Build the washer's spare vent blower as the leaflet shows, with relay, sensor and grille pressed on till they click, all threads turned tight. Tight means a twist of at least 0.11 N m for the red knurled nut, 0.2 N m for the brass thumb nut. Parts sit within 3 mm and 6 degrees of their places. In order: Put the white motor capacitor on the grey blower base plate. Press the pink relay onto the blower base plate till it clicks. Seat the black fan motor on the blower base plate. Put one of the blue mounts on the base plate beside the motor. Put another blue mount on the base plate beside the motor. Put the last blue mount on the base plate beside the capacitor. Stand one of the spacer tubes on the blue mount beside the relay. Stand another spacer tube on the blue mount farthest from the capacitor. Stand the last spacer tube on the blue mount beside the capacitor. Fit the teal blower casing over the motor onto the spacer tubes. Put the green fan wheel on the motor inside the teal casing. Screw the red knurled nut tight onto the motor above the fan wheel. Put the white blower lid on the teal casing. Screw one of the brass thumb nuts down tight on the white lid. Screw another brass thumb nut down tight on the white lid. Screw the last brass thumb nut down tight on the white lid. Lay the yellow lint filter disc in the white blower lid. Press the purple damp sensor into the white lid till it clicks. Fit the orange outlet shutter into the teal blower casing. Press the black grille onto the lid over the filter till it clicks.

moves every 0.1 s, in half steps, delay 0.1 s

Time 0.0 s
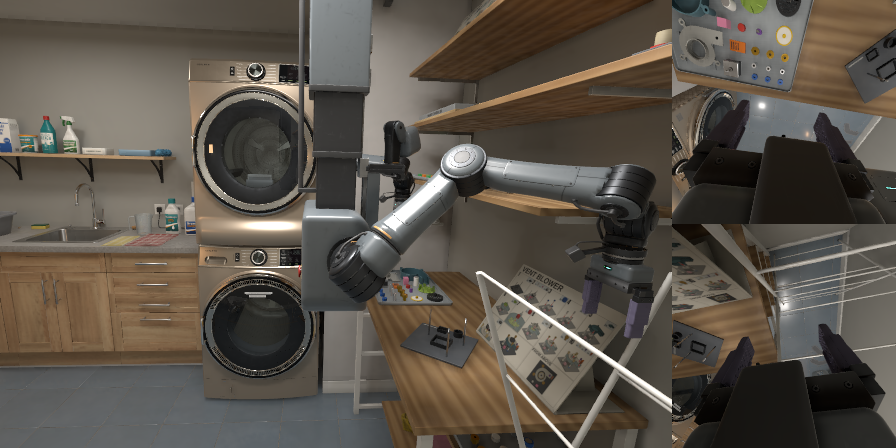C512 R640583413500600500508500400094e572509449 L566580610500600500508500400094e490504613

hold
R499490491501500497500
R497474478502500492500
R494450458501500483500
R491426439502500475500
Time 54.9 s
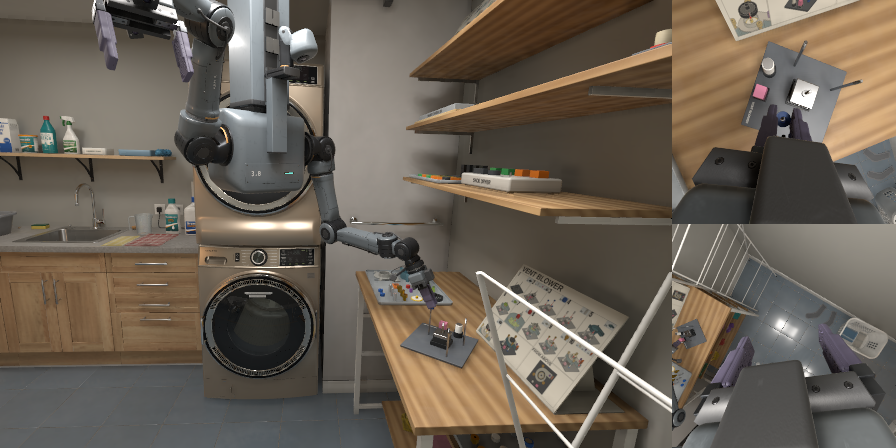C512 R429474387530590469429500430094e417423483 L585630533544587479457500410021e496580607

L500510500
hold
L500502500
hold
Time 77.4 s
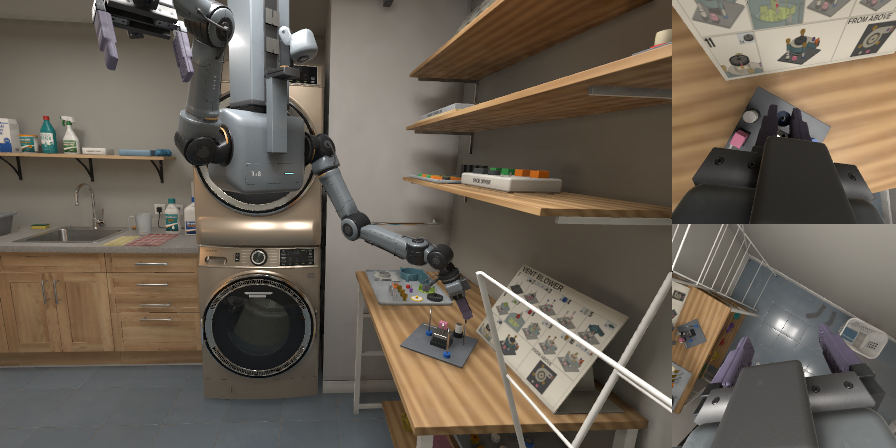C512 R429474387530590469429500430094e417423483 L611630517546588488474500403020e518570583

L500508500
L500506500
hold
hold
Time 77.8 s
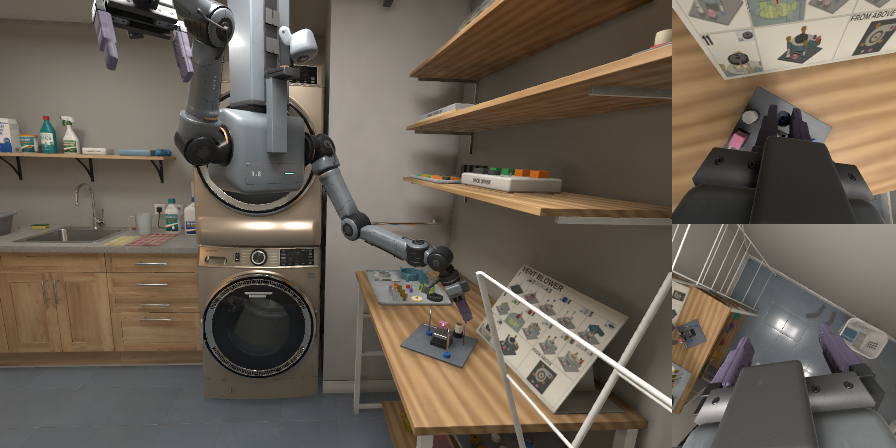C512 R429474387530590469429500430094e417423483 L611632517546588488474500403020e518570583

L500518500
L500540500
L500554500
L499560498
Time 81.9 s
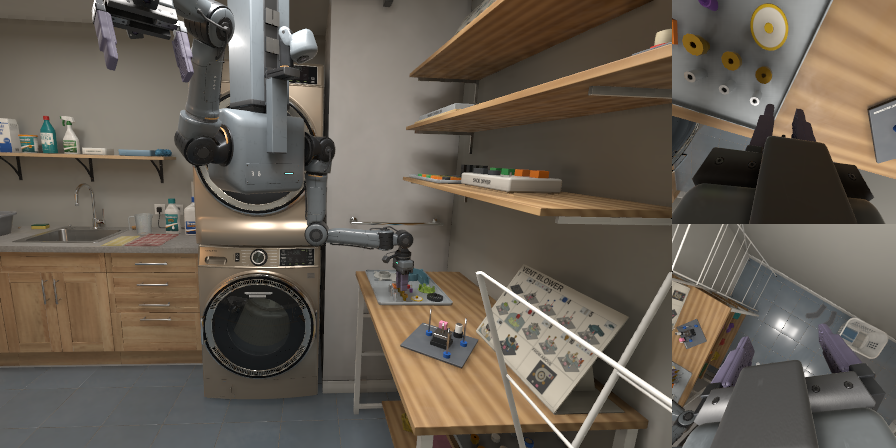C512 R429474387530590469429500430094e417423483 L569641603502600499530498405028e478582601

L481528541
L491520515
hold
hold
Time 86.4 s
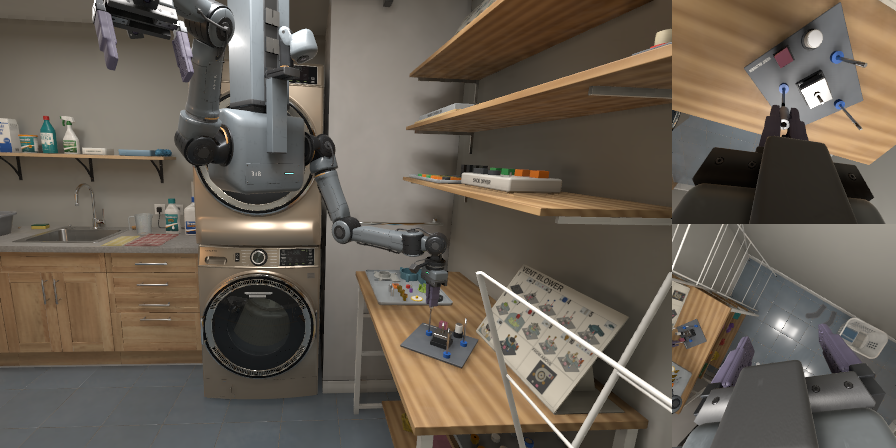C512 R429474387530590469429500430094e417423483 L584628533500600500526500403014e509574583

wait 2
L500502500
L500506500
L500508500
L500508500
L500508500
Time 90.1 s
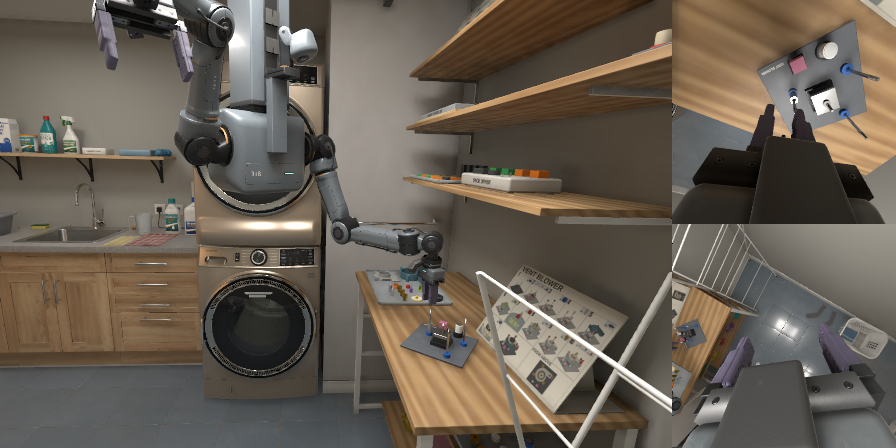C512 R429473387530590469429500430094e417423483 L583627541504600504536502407028e508576588

L469522628509478492500
L472522628508478490500
L473522630508476487500
L472520628508476487500
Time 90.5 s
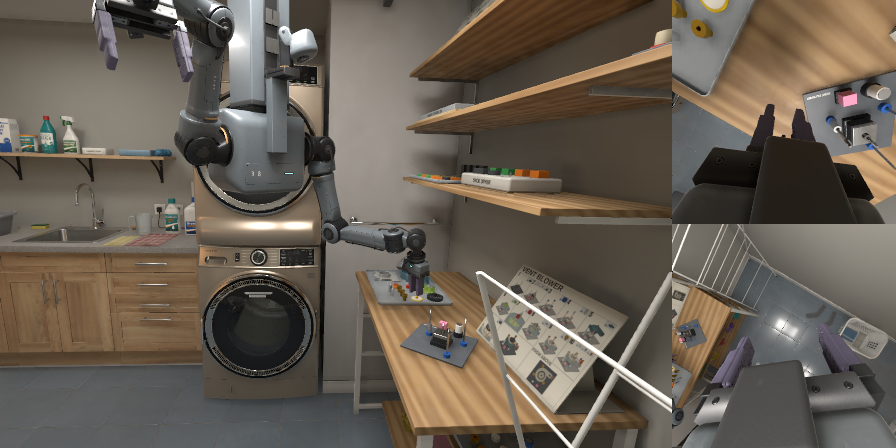C512 R429474387530590469429500430094e417423483 L577631568510599511552504414028e498580608

L472520628507478488500
L472520628507478488500
L471520627507476488500
L472520626507478488500
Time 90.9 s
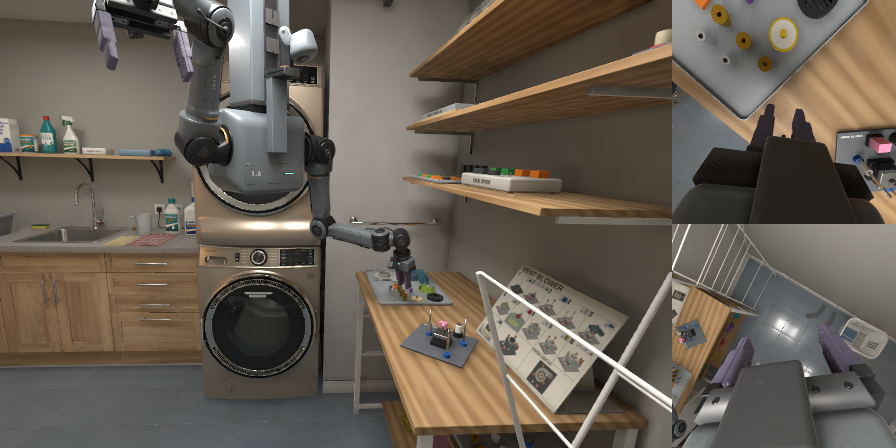C512 R429474387530590469429500430094e417423483 L571635597517597518566503425028e483579623

L474518620505484489500
L475518605504488492500e434494498
L482524571504492495500
L492526539
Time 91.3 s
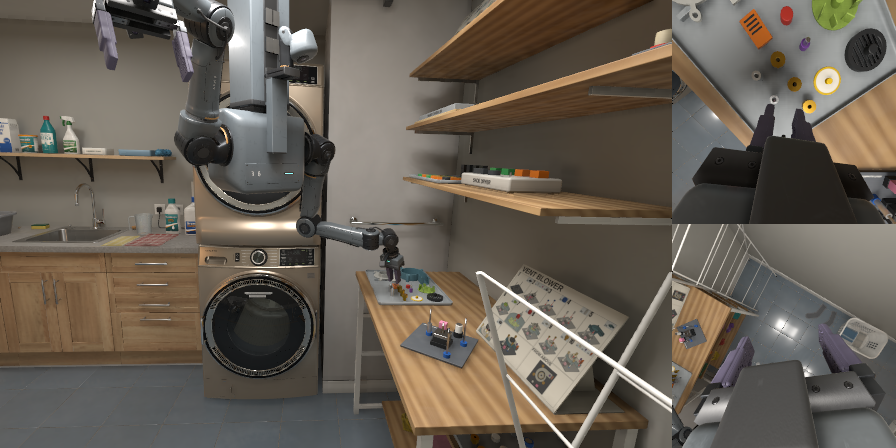C512 R428474387530590469429500430094e417423483 L565640622521595524575500434028e466578625

L496518512
L499506503
hold
hold
hold
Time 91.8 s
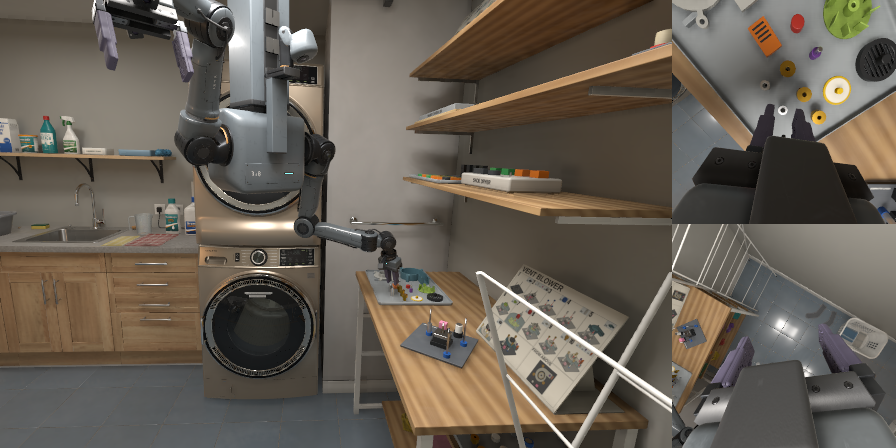C512 R429474387530590469429500430094e417423483 L565642624521595524575500434028e465578624

hold
L500514500
L500530500
L500544500
L500552500
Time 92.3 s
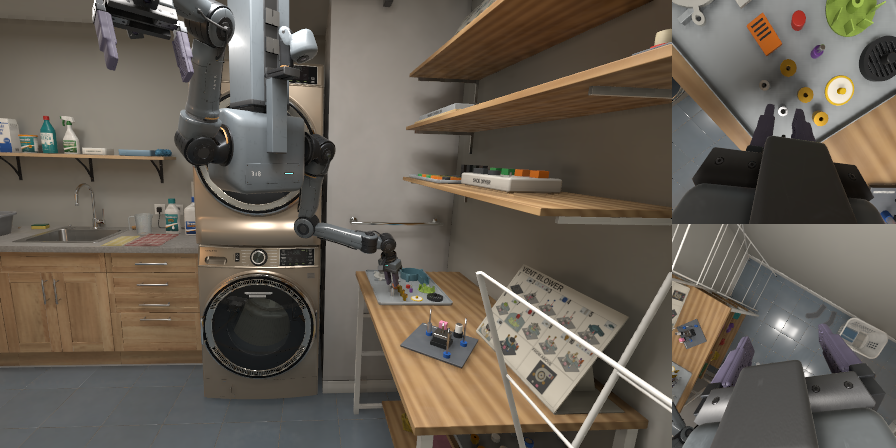C512 R429474387530590469429500430094e417423483 L565646624521595524575500434028e466578622

L500544500
L500530500
L502514499
hold
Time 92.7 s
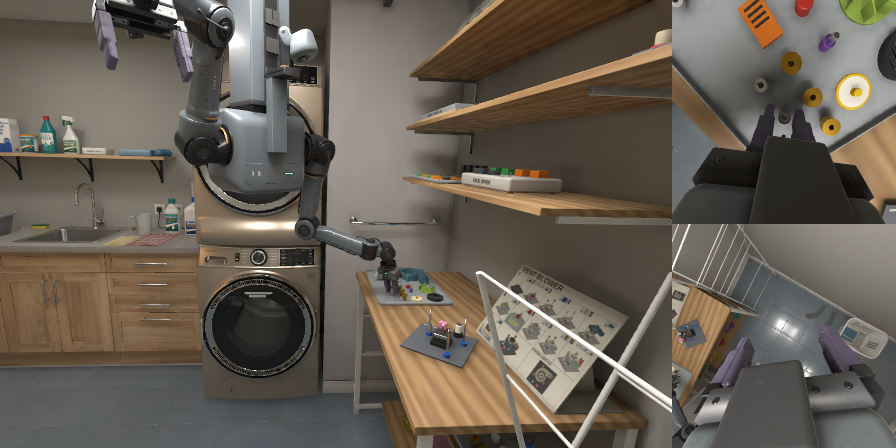C512 R429474387530590469429500430094e417423483 L565655624521595524575500434028e467579619

hold
hold
hold
L500500500500500500472
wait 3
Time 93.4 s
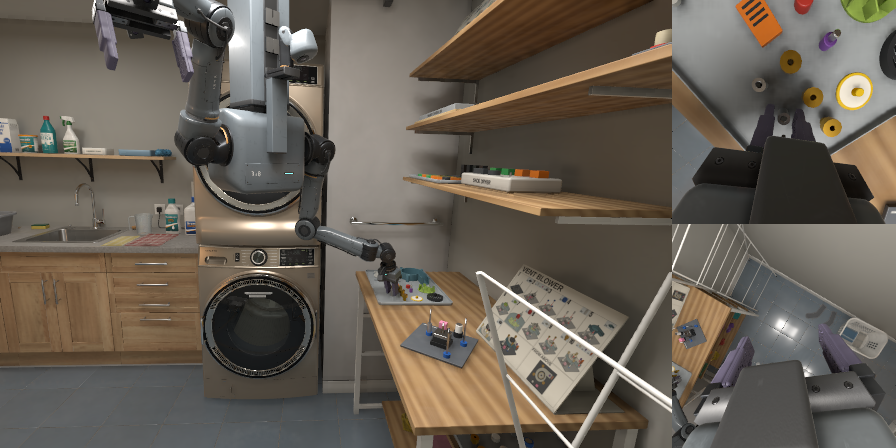C512 R429474387530590469429500430094e417423483 L565655624521595524575500434028e467580619

hold
hold
L500496500
L500478500
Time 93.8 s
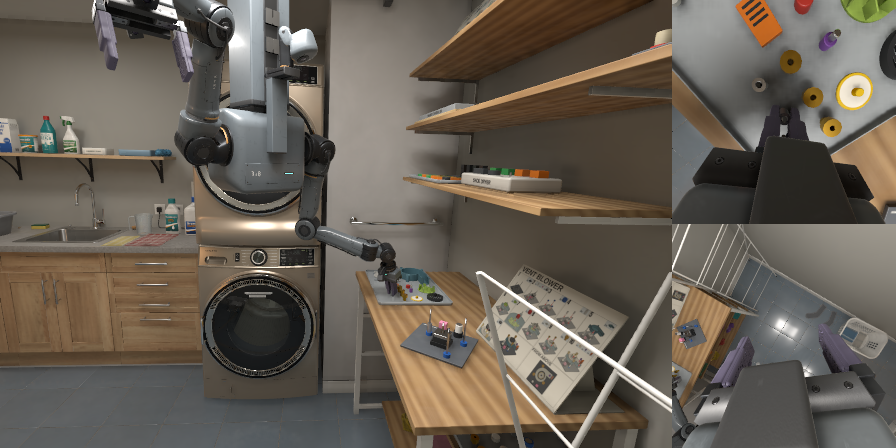C512 R429474387530590469429500430094e417423483 L565655624521595524575500434015e467580619

L500456493
L507442464498506501500
L516440430499512503500
L523452396498524504500
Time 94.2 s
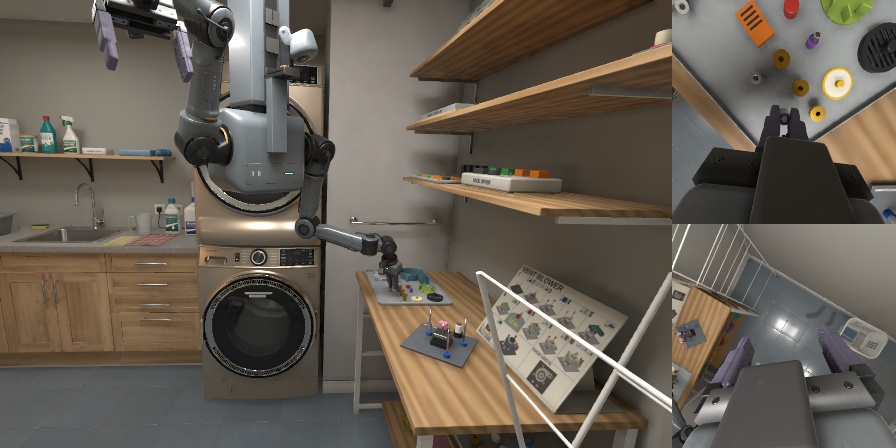C512 R429474387530590469429500430094e417423483 L566645619522595523573500432015e467579622

L525466378497536507500
L527474365496542505500
L528474367496542505500
L528474367496544505500
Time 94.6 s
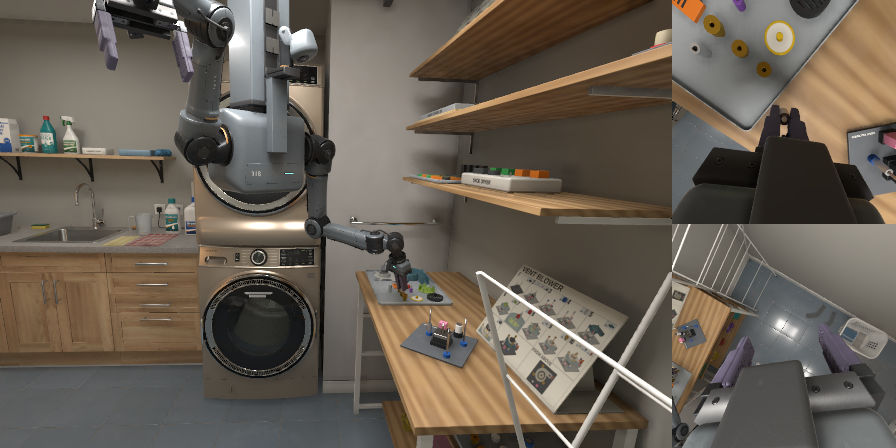C512 R429474387530590469429500430094e417423483 L571638592524596516552501415015e477579624

L529472366497544502500
L528472367496544501500
L528472367497544499500
L528474367497544499500
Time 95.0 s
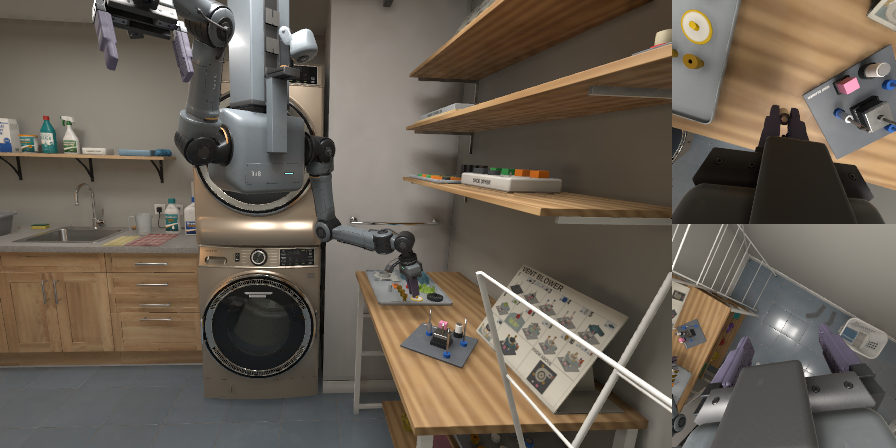C512 R429474387530590469429500430094e417423483 L577632563525597505521500402015e490580615

L529472369499544498500
L526472368498544497500
L526472368498544497500
L526472368497544495500
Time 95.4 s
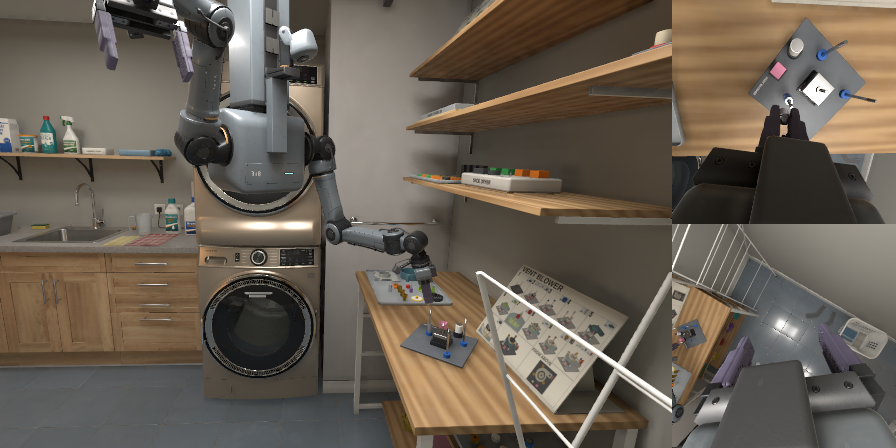C512 R429474387530590469429500430094e417423483 L583626534527596496488499401015e501579599

L526474368498542494500
L524488376498534494500
L522504392499524496500
L514524434499512498500
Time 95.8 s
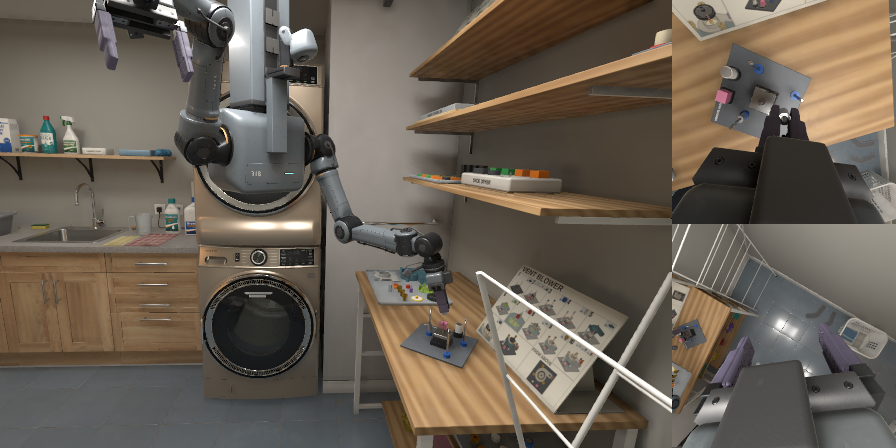C512 R429473387530590469429500430094e417423483 L588622506529595487460500408015e511573582

L506536472499504498500
L501530497
hold
hold
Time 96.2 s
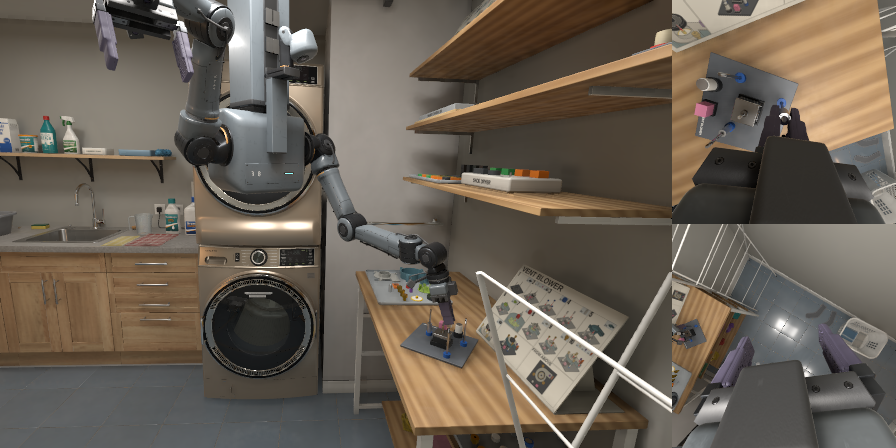C512 R429474387530590469429500430094e417423483 L590628499529595486457500410015e514569575

hold
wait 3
L500502500
L500506500
L500508500
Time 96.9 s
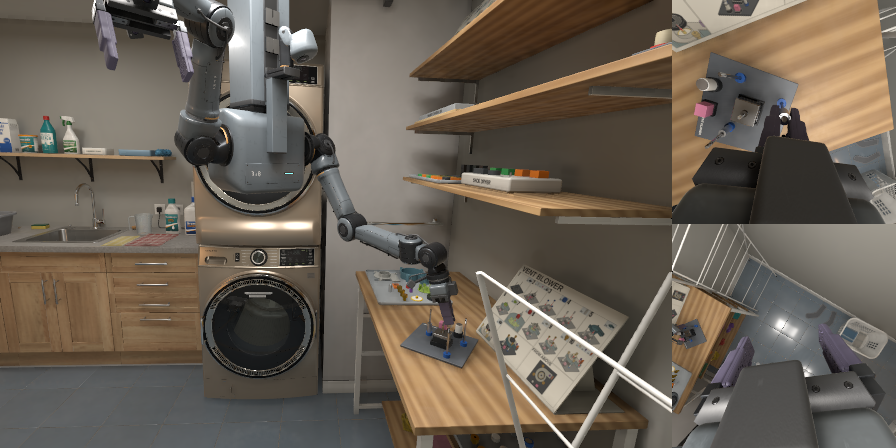C512 R429474387530590469429500430094e417423483 L590628499529595486457500410015e514569575

L500508500
L500508500
L500508500
L500506500
